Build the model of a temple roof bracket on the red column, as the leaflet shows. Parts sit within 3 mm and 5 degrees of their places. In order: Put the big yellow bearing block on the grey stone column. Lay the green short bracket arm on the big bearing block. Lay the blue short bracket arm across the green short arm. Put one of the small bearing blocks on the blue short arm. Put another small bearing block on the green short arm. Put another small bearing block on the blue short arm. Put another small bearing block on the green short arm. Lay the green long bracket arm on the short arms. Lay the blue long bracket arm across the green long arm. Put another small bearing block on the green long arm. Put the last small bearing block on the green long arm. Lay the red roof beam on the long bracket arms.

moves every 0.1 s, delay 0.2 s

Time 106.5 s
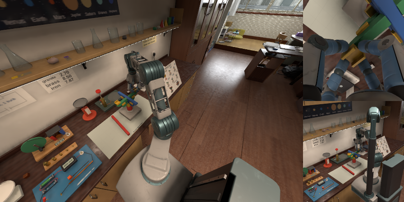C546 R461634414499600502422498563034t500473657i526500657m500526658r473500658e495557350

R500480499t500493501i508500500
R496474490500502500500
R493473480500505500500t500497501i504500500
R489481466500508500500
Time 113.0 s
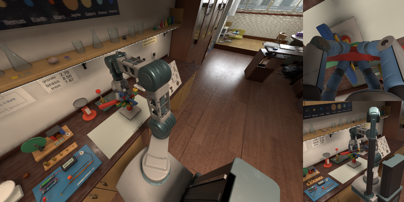C546 R447621382500600500402500521025t500479656i522500656m500523657r477500657e497549332

R510500541501484500500i465501477m498460472r538501474
R509506537501486500500i465501477m498460472r538501474e495512525
R506513525501490500500i465501477m498460472r538501474
R503517511501495500500i465501477m498460472r538501474
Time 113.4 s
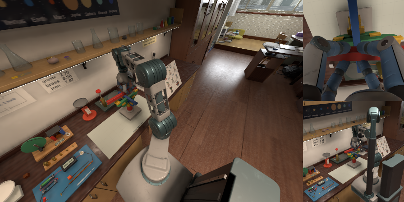C546 R452620399500600500400500496025t500479656i522500656m500523657r477500657e494553342

R500511503i465501477m498460472r538501474
R499504500i465501477m498460472r538501474
Ri465501477m498460472r538501474
Ri465501477m498460472r538501474
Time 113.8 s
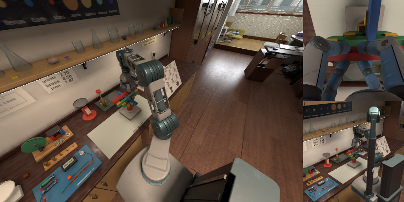C546 R453626404500600501401500489025t500479656i522500656m500523657r477500657e494555344

Ri465501477m498460472r538501474
Rt500524487i465501477m498460472r538501474
R500501500499500501500i465501477m498460472r539501474
R501503501499499502500i465501477m498460472r539501474
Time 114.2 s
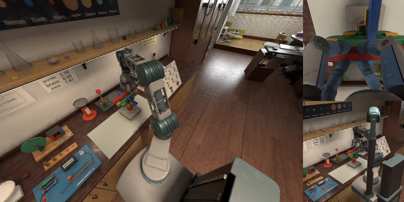C546 R453626404500600501401500489025t500479656i522500656m500523657r477500657e494554344

R501504501499500502500i465501477m498460472r539501474
R501505500i465501477m498460471r539501473
R500505500500500501500i465501477m498460471r539501473
R500505500i465501477m498460471r539501473
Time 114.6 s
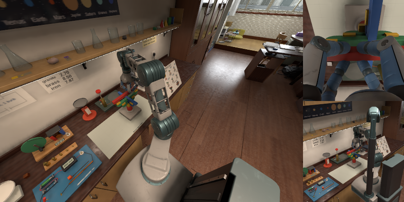C546 R453627404498600500401498489025t500479656i522500656m500523657r477500657e495555345

R500505500i465501477m498460471r539501473
R500505500i465501477m498460471r539501473
R500504500i465501478m498460472r539501474
Ri465502478m497460472r539501474
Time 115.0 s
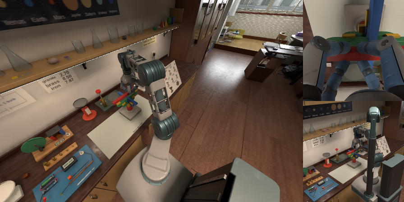C546 R453630404497600500401497488025t500479656i522500656m500523657r477500657e495555345

Rt499524487i465502477m497460471r539501473
Rt499524487i465502477m497460471r539501473
Rt499524487i465502477m497460471r539501473
Rt500512494i481501490m498478488r521501489
R500500500t500500499i500500501m500500501r500500501
R500499500t500498500i502500500m500502500r498500500
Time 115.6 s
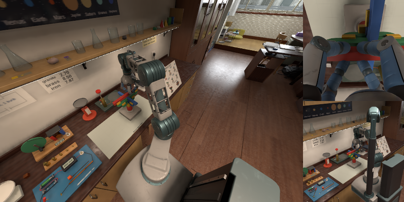C546 R453630404497600500401497488026t500479656i522500656m500523657r476500657e495555345

Rt500496500i504500500m500504500r496500500
R500499500t500491500i509500499m500508499r492500499
R500498500t500490500i510500500m500508499r491500499
R500493500t500488500i512500500m500511499r489500499
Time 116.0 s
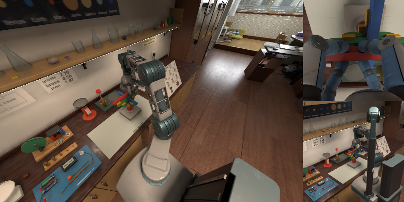C546 R453630404497600500401497488037t500473657i527500657m500529658r471500657e495555345

R500485500t500492501m500508500r493500500
R502475496
R505468488
R509467477500500499500
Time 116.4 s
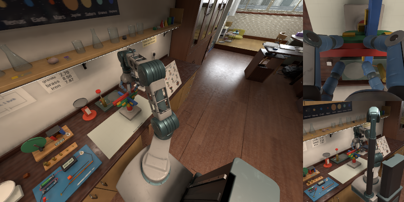C546 R453624404497600500401497488059t500461657i538500657m500539657r461500657e496554344

R514472466500500498500i501500501
R517481460499500498500
R517489460499500498500
R514496467
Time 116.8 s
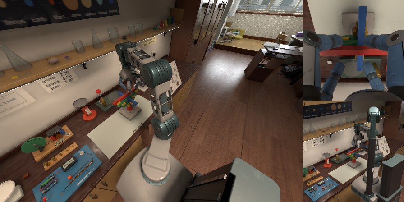C546 R459612391498600501401499489060t500461658i540500658m500539657r461500657e503549332

R511501475
R507503485499500499500
R502502494
R499501498
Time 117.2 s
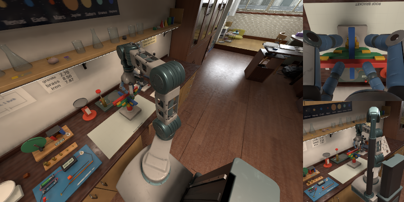C546 R463611380500600501401500489060t500461658i540500658m500539657r461500657e509547323

hold
hold
R506490497
R512479493
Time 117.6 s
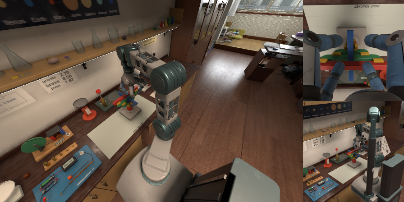C546 R463611379500600500401500489060t500461658i540500658m500539657r461500657e509547323

R519467489
R523461487
R522464488
R518472491
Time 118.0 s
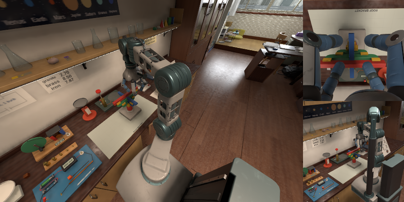C546 R471599375500600500401500488060t500461658i540500658m500539657r461500657e514546318

R509484495
R502495498
hold
hold
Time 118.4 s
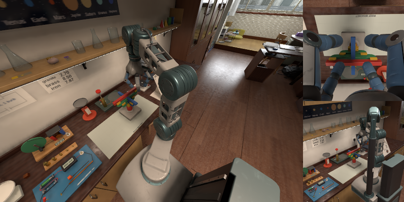C546 R475591372500600500401500488060t500461658i540500658m500539657r461500657e516546316

R494498505t500505500i494500500m500495500r504500501
R486496511
R478500517t500505500i494500500m500495500r505500500
R472507521t500503499i495500499m500495499r505500499
